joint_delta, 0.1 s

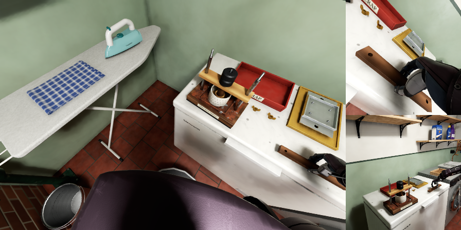R joints 104 110 -132 113 44 -37 49, 324 -479 31, 0 0 -100, 93 -36 0, 28, tips 13 19 105, 20 59 105, 5 59 105, -8 35 49, -18 34 44. Torso joints 700. Base. Head 15 60. Camera 112 14 554, 48 13 -87, 27 -96 0

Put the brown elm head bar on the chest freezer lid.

R476478476484454536559485t500508498i500496499m500497499r500500500l500500500 B500500500
